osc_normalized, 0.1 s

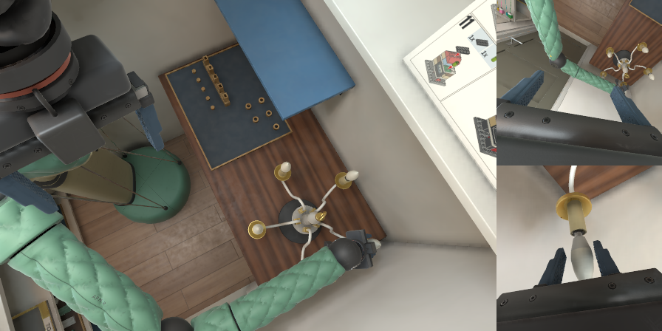R 1021 -487 272, 68 1 -73, -2 100 -1, 46. L 463 -317 933, -6 -28 -96, 83 51 -20, 110. Base. Camera 601 -400 1215, 5 24 -97, 99 -11 2

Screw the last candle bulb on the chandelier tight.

[0.011, 0.001, 0.000, -0.015, 0.181, 0.068, 0.17, 0.002, 0.002, 0.000, 0.000, 0.000, 0.000, -1.00, 0.000, 0.000, 0.000]
